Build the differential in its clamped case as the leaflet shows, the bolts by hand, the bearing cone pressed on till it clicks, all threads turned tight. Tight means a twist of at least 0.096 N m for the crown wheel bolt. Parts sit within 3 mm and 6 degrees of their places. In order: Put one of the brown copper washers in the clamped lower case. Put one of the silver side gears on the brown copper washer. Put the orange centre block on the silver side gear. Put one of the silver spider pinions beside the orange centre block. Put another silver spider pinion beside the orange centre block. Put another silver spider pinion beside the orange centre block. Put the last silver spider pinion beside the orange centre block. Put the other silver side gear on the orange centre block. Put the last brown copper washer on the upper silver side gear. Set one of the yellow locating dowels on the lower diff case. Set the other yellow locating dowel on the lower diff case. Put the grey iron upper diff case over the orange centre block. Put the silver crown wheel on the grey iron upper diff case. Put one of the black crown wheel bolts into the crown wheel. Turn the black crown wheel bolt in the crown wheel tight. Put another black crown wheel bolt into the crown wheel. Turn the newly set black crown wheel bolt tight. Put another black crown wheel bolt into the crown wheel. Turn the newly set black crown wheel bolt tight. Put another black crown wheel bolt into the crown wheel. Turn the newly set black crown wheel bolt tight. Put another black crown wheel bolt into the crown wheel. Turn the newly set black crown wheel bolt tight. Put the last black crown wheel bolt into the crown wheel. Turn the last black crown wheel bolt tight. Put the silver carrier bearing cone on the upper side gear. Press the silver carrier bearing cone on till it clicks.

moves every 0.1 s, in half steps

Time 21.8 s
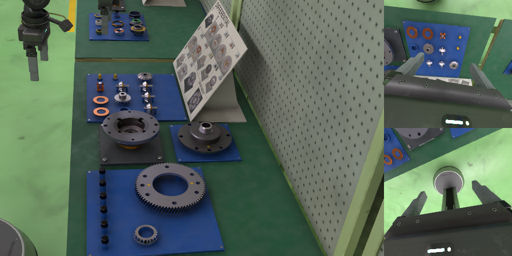C533 R410667572500600500502500400110e402561520 L442681686500600500498500600110e393594719

hold
B505500498
B519500492
B534500485
B542499482
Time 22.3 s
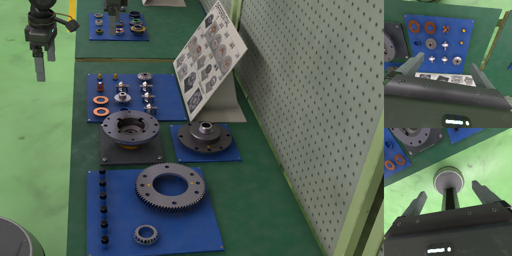C533 R418667570501600500499500400110e407561519 L453680683501600500501500600110e403594718

B540499482
B530500487
hold
hold
hold
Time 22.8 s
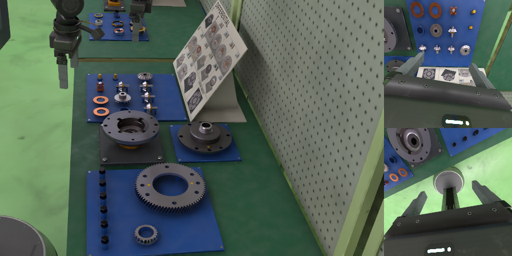C533 R431668566499600500496500400110e416561515 L468682678499600500504500600110e420594715

hold
hold
hold
hold
hold
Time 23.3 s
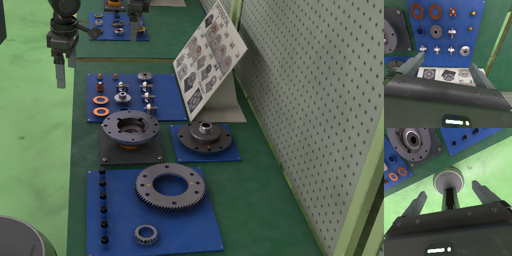C533 R430668566499600500496500400110e417561515 L468682678499600500504500600110e420594714

hold
R487494501
L496498498500500500497
R507502483500504500500 L499512490500502500500
R511504461500512500500 L493530477500506500490
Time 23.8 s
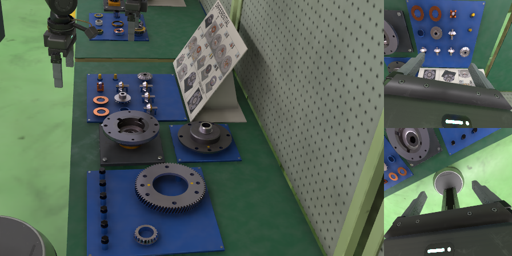C533 R429668564500600500494500400110e417561514 L466683677500600500505500600101e420595714

R508500431500522500500 L477548459500512500500
R505498404500532500500 L462562443500518500493
R508498386500536500500e473506401 L456572432500520500500
R511500380500538500500e471520389 L457578428500522500493
R514502380500540500500e470536379 L457582428500522500500
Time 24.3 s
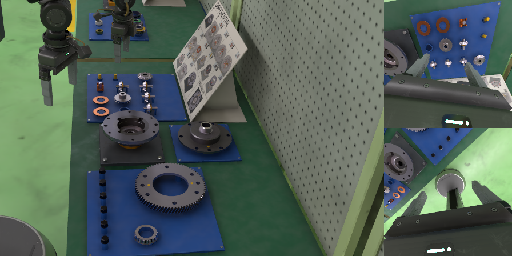C533 R431667539500600500465500406110e412563492 L456700662500600500521500598086e427603710

R514502380500540500500e469552375 L457584428500522500493
R512500382499538501500e465560381 L457582431500522500500
R509500379499540501500e458558393 L454582431499522501494e544568450
R509500382497540500500 L458584435497522500500e538580450
R510498386499538499500 L462584440497520500497e532582452
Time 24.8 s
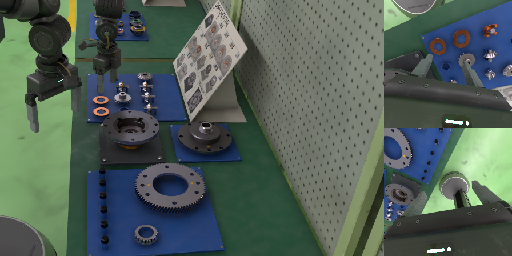C533 R434668508500600501435500424110e401577463 L446722645500600500540500592070e439618697

R511498404499532499500 L470576454499518499500e527568452
R508500428499524501500 L478558466500514500500
R505498455497514500500 L488534481
hold
hold
